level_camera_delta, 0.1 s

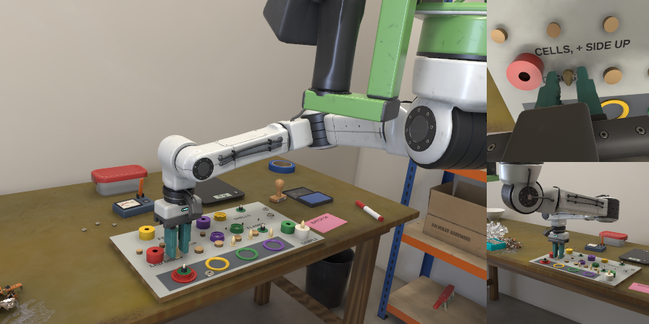R -118 457 788, 0 100 0, 73 0 68, 23. Camera 1234, 2 29 96, 100 -7 0

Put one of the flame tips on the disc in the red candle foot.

R500504500500500500500
